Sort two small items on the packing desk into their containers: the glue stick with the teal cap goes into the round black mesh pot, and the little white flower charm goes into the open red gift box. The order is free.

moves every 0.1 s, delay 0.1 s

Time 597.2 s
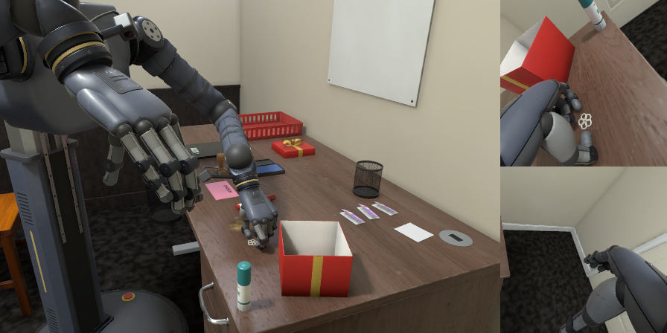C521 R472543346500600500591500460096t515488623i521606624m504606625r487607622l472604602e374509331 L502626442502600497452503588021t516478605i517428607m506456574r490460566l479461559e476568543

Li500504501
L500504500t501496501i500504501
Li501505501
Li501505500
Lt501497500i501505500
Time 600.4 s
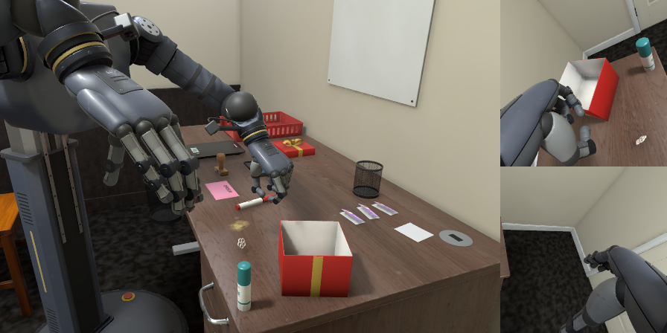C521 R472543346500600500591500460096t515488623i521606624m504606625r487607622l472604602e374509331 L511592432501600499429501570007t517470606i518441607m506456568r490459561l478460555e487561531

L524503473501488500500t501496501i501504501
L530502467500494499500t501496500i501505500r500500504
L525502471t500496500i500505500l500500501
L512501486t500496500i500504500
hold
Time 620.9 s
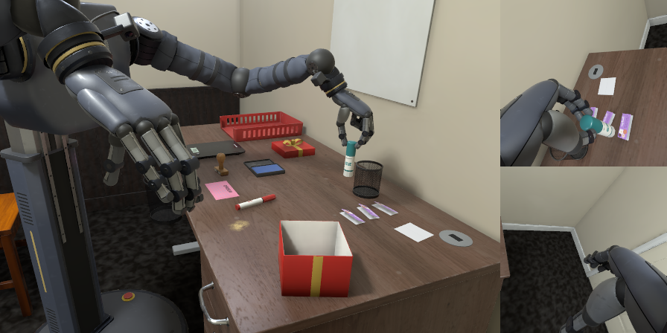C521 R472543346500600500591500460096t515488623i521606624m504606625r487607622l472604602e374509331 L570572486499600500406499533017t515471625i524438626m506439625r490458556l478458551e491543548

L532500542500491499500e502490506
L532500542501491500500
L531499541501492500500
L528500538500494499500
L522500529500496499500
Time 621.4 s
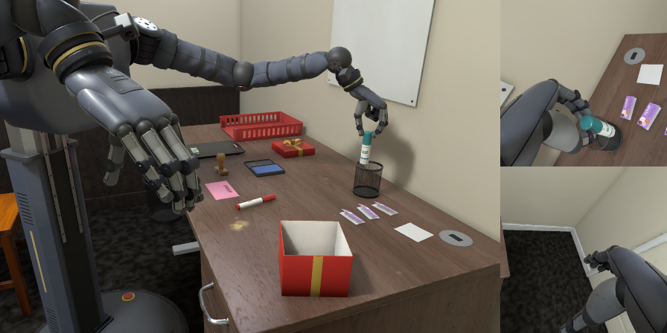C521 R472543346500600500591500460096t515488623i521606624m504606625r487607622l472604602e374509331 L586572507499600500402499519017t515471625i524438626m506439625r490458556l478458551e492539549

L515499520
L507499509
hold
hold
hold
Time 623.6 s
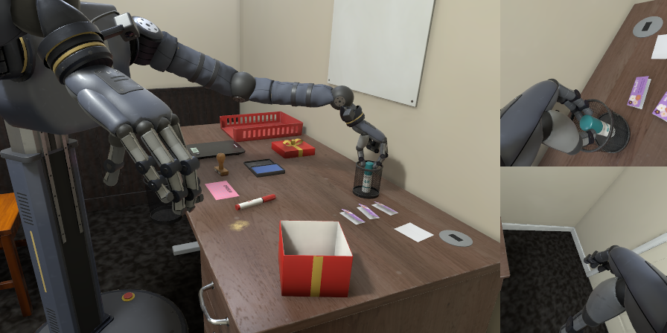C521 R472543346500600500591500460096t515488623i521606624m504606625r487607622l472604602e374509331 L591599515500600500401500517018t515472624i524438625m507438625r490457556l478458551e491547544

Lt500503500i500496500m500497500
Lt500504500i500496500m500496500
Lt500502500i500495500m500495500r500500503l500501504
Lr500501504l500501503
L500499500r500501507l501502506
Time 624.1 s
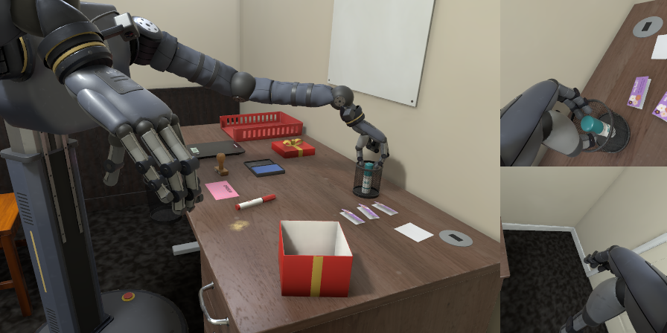C521 R472543346500600500591500460096t515488623i521606624m504606625r487607622l472604602e374509331 L591599515500600500401500517028t515476624i524433625m507433625r490458557l478459552e491547544

L500493500t500499500l500500503
L499486500r500500504l500500503
L497477500
L493470501r500500502e499490515
L484467503l501500501e494489525
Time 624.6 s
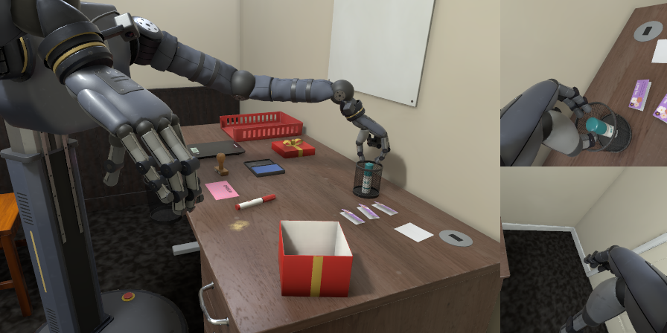C521 R472543346500600500591500460096t515488623i521606624m504606625r487607622l472604602e374509331 L591593515500600500401500517029t515475624i524431625m507431625r490459565l478460558e491545546

L475468506
L471472506
L471477506l500501501
L477484504
L485490502
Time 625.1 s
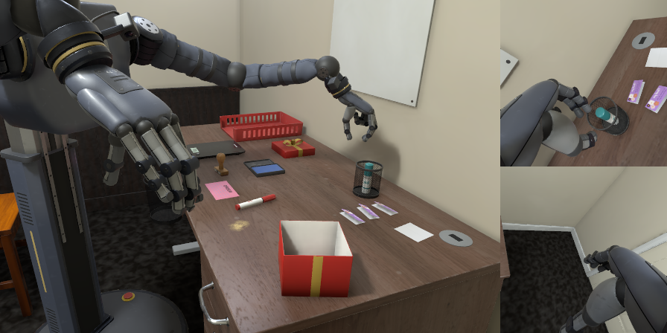C521 R472543346500600500591500460096t515488623i521606624m504606625r487607622l472604602e374509331 L578577517501600500401501517029t515475624i524431625m507431625r490459566l479460559e485540561

L493495501
hold
hold
L500500500
hold
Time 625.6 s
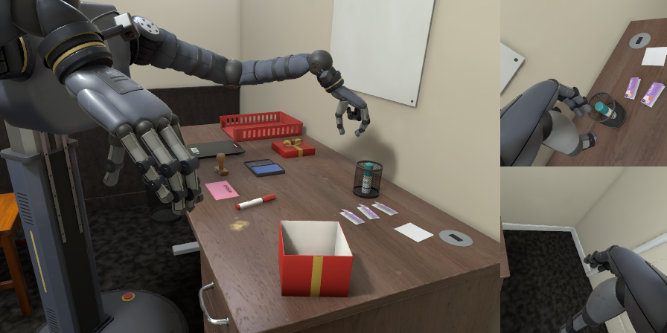C521 R472543346500600500591500460096t515488623i521606624m504606625r487607622l472604602e374509331 L574574518500600500401500517029t515475624i524431625m507431625r490460566l478461559e483539565

hold
hold
hold
hold
hold
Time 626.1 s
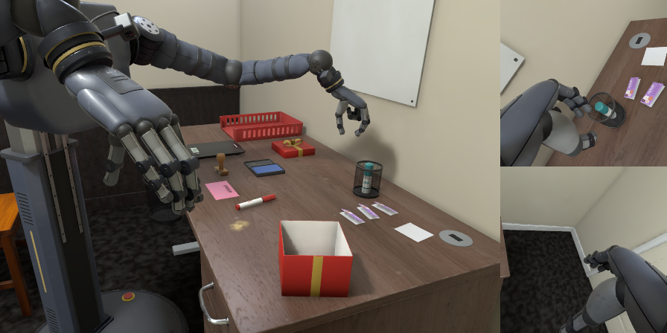C521 R472543346500600500591500460096t515488623i521606624m504606625r487607622l472604602e374509331 L574574518500600500401500517029t515475624i524431625m507431625r490460566l478461559e483539564

hold
hold
hold
hold
hold
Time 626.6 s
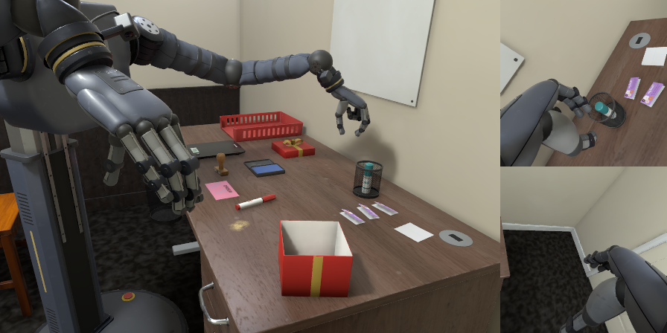C521 R472543346500600500591500460096t515488623i521606624m504606625r487607622l472604602e374509331 L574574518500600500401500517029t515475624i524431625m507431625r490460566l478461559e483539564

done
